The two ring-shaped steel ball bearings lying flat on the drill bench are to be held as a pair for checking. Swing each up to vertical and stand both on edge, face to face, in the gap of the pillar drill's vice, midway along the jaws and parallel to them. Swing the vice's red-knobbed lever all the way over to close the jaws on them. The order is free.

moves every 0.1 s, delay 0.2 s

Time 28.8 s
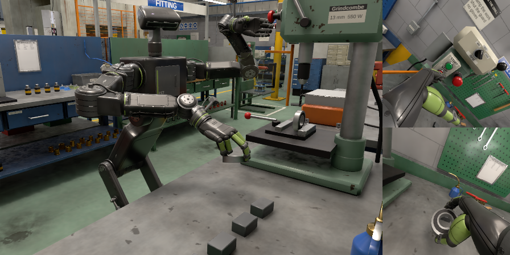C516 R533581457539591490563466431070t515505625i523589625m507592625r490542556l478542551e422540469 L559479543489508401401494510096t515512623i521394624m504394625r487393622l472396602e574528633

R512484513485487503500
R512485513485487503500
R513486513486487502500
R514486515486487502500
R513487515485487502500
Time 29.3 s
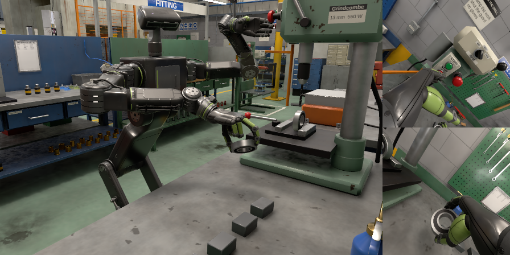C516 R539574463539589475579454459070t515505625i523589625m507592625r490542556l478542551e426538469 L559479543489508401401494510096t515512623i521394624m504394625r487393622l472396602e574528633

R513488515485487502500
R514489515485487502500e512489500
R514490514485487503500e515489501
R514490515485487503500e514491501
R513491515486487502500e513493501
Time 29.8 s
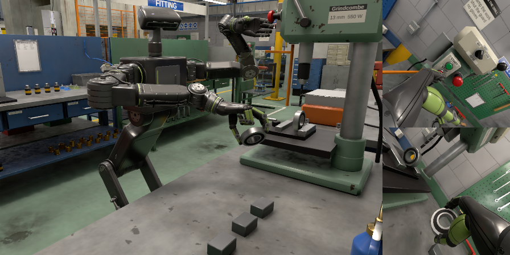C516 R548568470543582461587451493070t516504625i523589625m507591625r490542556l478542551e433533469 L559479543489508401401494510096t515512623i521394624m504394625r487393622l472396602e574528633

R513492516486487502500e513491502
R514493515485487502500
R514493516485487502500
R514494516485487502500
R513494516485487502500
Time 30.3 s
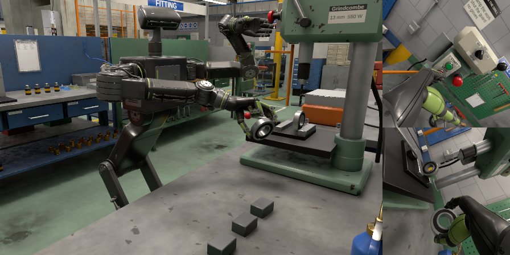C516 R556565477549572451587459527070t517504625i523589625m507591625r490542556l478542551e440529470 L559479543489508401401494510096t515512623i521394624m504394625r487393622l472396602e574528633

R513495516486487503500t503561479r500501500
R513495516486488503500
R513496517485487502500
R513498516485487502500
R513498516485487502500
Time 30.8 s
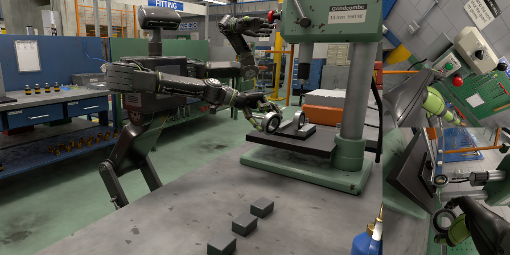C516 R564563485558561446579474556070t517504625i523589625m507591625r490543556l478542551e448522472 L559479543489508401401494510096t515512623i521394624m504394625r487393622l472396602e574528633

R512498516486488502500
R510499516487488502500
R508500513489490502500t502561479
R504499508493494502500
R501498504497497501500
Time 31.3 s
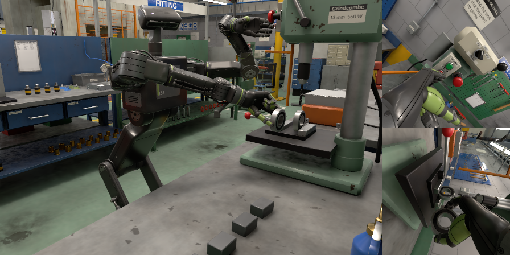C516 R572563493568550447563495577070t517505625i523589625m507591625r490543556l478542551e456514477 L559479543489508401401494510096t515512623i521394624m504394625r487393622l472396602e574528633

R500498502499499500500
R499499502499499500500
hold
hold
hold
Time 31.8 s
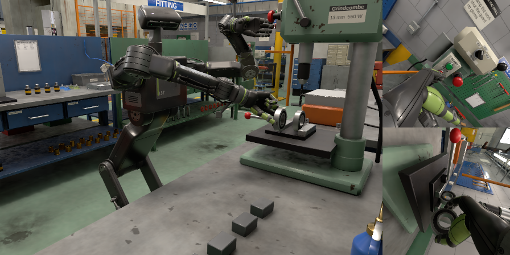C516 R573564494570548448560500580070t515505625i523589625m507592625r490543556l478542551e458512478 L559479543489508401401494510096t515512623i521394624m504394625r487393622l472396602e574528633

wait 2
R498498499
hold
R498497500
R498497501
hold
R499499502
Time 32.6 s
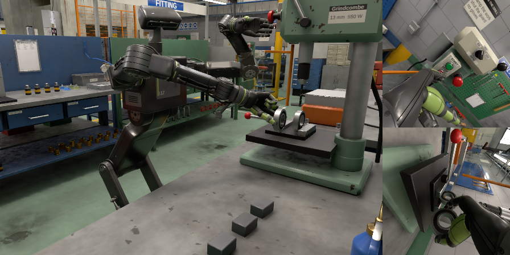C516 R573563494570548448560500580070t515505625i523589625m507592625r490543556l478542551e457512478 L559479543489508401401494510096t515512623i521394624m504394625r487393622l472396602e574528633

R505502509500501500500
R513506517
R519507525501501501500
R522506529
R522503530
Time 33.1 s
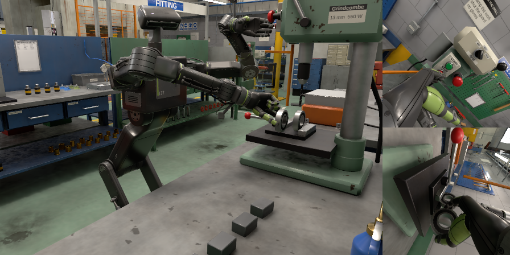C516 R578566500569549447561500579070t515505625i523589625m507592625r490543556l478542551e464515480 L559479543489508401401494510096t515512623i521394624m504394625r487393622l472396602e574528633

R520502529e528500520
R519498528e527494523
R518498526
R513501520
R508505513
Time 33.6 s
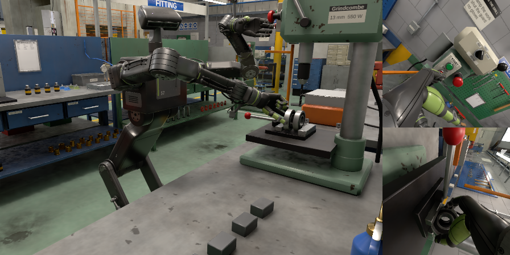C516 R590568515569550447561500579070t515505625i523589625m507592625r490543556l478542551e479514491 L559479543489508401401494510096t515512623i521394624m504394625r487393622l472396602e574528633

R503503506
hold
hold
hold
R498500499t504549489i499472497m499478497
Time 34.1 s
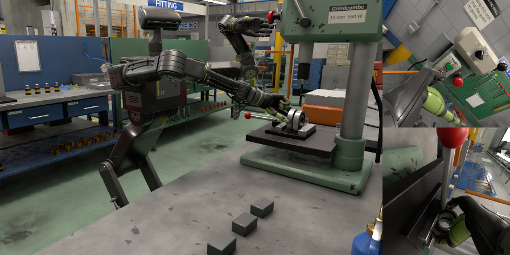C516 R593569518569550447561500579070t513504624i523588625m507592625r490543556l478542551e482516493 L559479543489508401401494510096t515512623i521394624m504394625r487393622l472396602e574528633

Rt501517500i500490500m500492500
Rt501499500i500501500m500501500
Rt501497500i499503500m500503500
Rt501496499i499505500m500505500
R498499500t503484497i500516499m499514500r500498503l501498502
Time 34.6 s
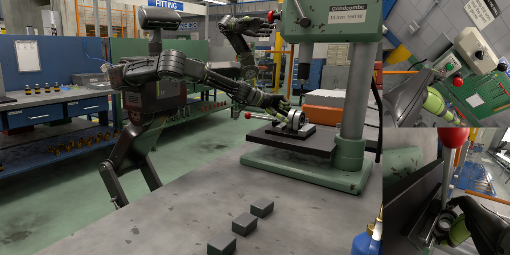C516 R593570518569550447561500579076t512501624i524590625m508594625r490543556l478542551e482516493 L559479544489508401401494510096t515512623i521394624m504394625r487393622l472396602e574528633

Rt502489499m499515500l501497504
Rt502495500i500508499m499510499r500498507l500498504
Rt501504502i500496501m499499500r500500505l500499503
Rt501505501i500493501m500492500r500499503
R499498500m500490501r500500502l500500502
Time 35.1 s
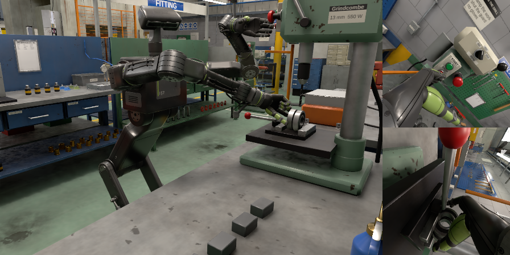C516 R593570518569550447561500579096t515491623i523604625m507608625r490541562l478540555e482516493 L559479543489508401401494510096t515512623i521394624m504394625r487393622l472396602e574528633

Rt500502500m500493500r500500502
Rr500500502l500500502
Rr500500502
Rl501500502
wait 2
R491493506
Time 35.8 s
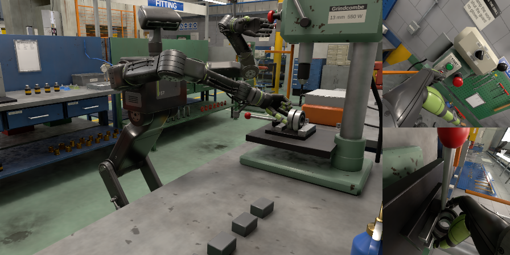C516 R593569518569550447561500579088t515495624i524599625m506598625r490541566l479539559e482516493 L559479543489508401401494510096t515512623i521394624m504394625r487393622l472396602e574528633

R482488512
R472484518
R465484523
R460488524501501502500
R458495524502501503500
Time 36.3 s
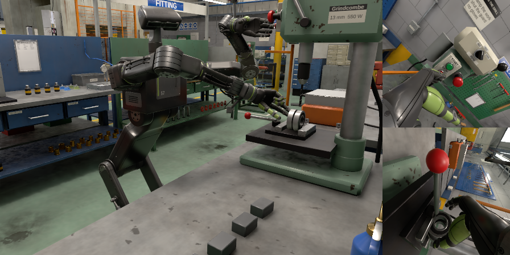C516 R583564526569549447561500579088t515495624i524599625m506598625r490541566l479539559e477512490 L559479543489508401401494510096t515512623i521394624m504394625r487393622l472396602e574528633

R458504523502501503500
R459513521502501503500
R463519519502500504500
R469522517502500503500
R478519512501501502500
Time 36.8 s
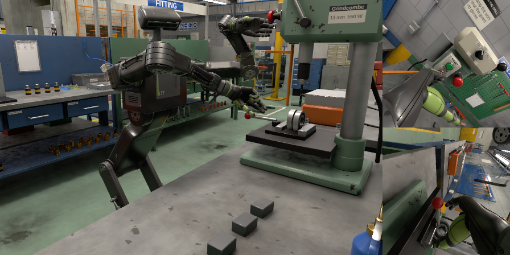C516 R562568538565555448562501579088t515495624i524599625m506598625r490541566l479539559e473511487 L559479543489508401401494510096t515512623i521394624m504394625r487393622l472396602e574528633

R487513507501501502500
R495506503
hold
hold
hold
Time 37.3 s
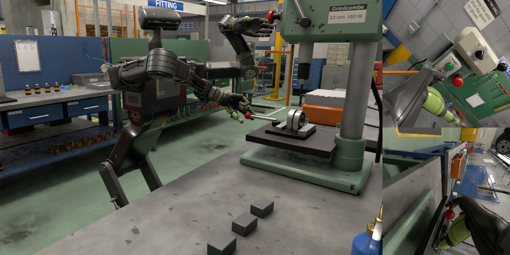C516 R556574541564558448563501578088t515495624i524599625m506598625r490541566l479539559e474515487 L559479543489508401401494510096t515512623i521394624m504394625r487393622l472396602e574528633

R496499495500496500500
R494500490500493499500
R491500483501488499500
R490499478501484499500
R491498474501482499500
R492499472502482499500i499497501
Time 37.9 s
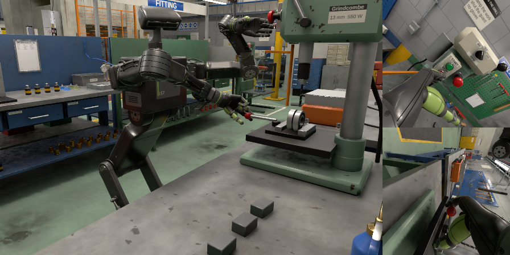C516 R553574537570557458551500586090t515495624i524600625m506599625r490541566l479539559e463515480 L559479543489508401401494510096t515512623i521394624m504394625r487393622l472396602e574528633

R494499471502482499500i499496501
R496498470502482500500i499495501m500496500
R499498470502482500500i499494501
R502498470502482500500i498494501m500495500 L499499500
R505498470501482500500m500495501
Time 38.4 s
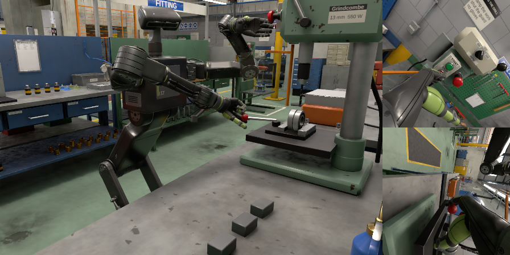C516 R551575525580558485520497598091t515495624i525600625m506601625r490541566l479539559e450512475 L559479543489508401401494510096t515512623i521394624m504394625r487393622l472396602e574528633

R507498470501482500500i498495501m500495501
R510497470502482499500m500494501
R512498472502483500500
R513497475502485500500i498496501m499494500
R513497479501486500500i497497501
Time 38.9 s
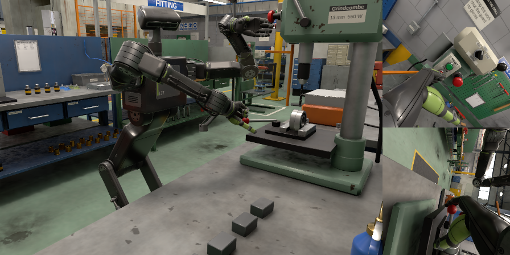C516 R554575512580558515485494599089t515495624i525598625m507600625r490541566l479539559e457512478 L559479543489508401401494510096t515512623i521394624m504394625r487393622l472396602e574528633

R512497484501488500500m499494500 L498499500
R511496487501491500500
R511496487501493500500m499492500
R510496488501494500500i497495501
R509496490501496500500
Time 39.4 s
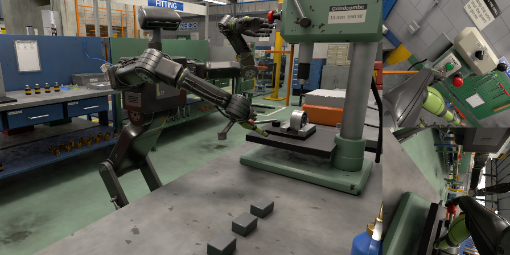C516 R559576505573558535462492592090t515495624i525599625m506601625r490541566l479539559e470518484 L559479544489508401401494510096t515512623i521394624m504394625r487393622l472396602e574528633

R507496494501498500500i497495501m500491501
R504496497
hold
R503496497501501499500i496494501m500490500 L499499500
hold
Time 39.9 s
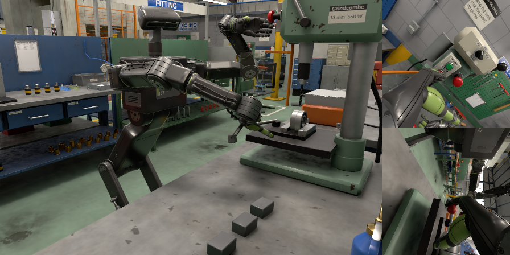C516 R561576502570558541455491589090t515495624i524599625m506600625r490541566l479539559e476522487 L559479543489508401401494510096t515512623i521394624m504394625r487393622l472396602e574528633

Rm500490500
R502496497500503500500m500490500
R499496500500506500500
R494494504500509500500m500490500
R483487504500510499500i497495501m500490500
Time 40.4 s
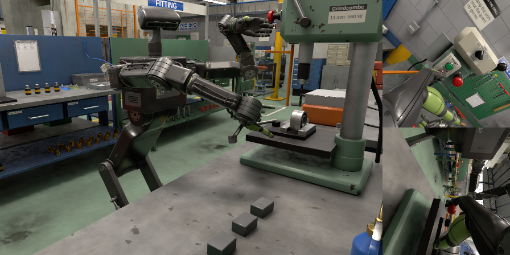C516 R561576502571558540456492589089t515495624i524599625m506599625r490541566l479539559e474521486 L559479543489508401401494510096t515512623i521394624m504394625r487393622l472396602e574528633

R471479501500510499500m500493500
R462471494500507500500i500499500m500496500
R458466488i502503499m500499500
R460465486i503505499m500507500
R465469487m500508500
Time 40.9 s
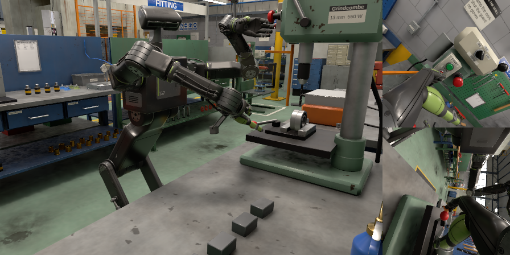C516 R548566501576558529469493595082t515495624i521593626m506590625r490541566l479539559e452505478 L559479543489508401401494510096t515512623i521394624m504394625r487393622l472396602e574528633

R475477491
R485486495
R493493498e497494502
Re502497502
hold
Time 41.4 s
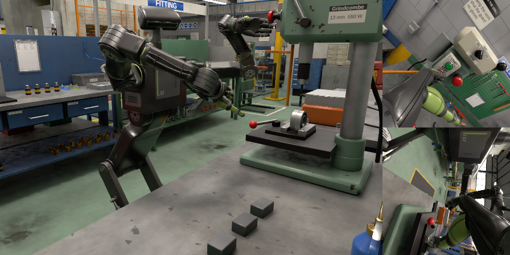C516 R534554496576558529469492595088t515495624i524598625m506598625r490541566l479539559e441498478 L559479543489508401401494510096t515512623i521394624m504394625r487393622l472396602e574528633

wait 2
R499499501
hold
R500500502
hold
R499499501
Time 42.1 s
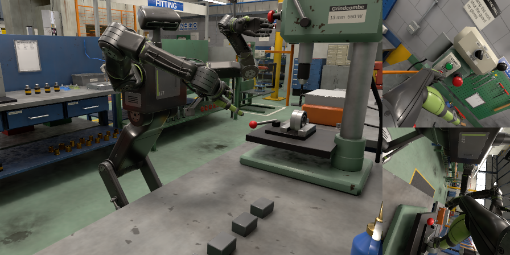C516 R534554496576558529469492595088t515495624i524598625m506598625r490541566l479539559e441497478 L559479543489508401401494510096t515512623i521394624m504394625r487393622l472396602e574528633

hold
hold
hold
hold
hold
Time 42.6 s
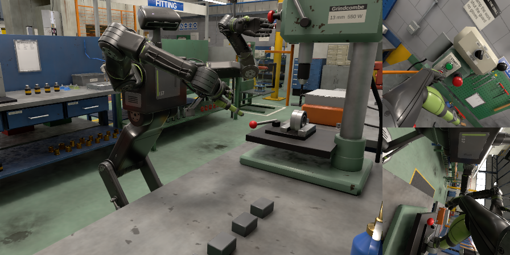C516 R534555496576558529469492595088t515495624i524598625m506598625r490541566l479539559e441497478 L559479543489508401401494510096t515512623i521394624m504394625r487393622l472396602e574528633

hold
hold
hold
hold
hold
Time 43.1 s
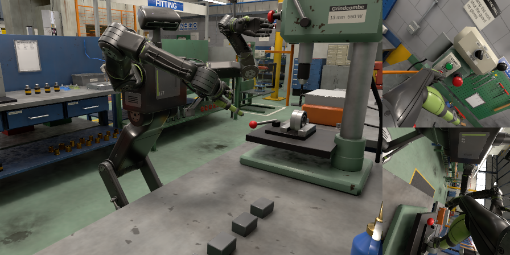C516 R534555496576558529469492595088t515495624i524598625m506598625r490541566l479539559e441497478 L559479543489508401401494510096t515512623i521394624m504394625r487393622l472396602e574528633

done
